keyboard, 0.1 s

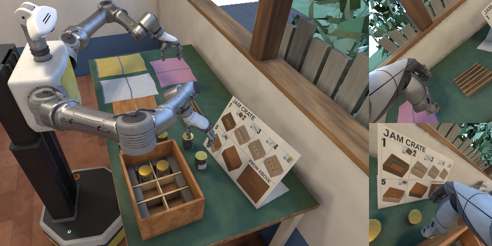R 84 848 815, -1 100 -1, 95 1 -31, 74, tips 11 6 134, 25 96 136, 7 96 136, -12 97 131. L -54 752 1325, 0 100 0, -96 0 -28, 69, tips 12 -8 134, 25 -94 136, 6 -94 135, -11 -94 131. Base. Camera 1046, 2 68 73, 100 -2 0

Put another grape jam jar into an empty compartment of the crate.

R> d2 f15 w1 L> x1
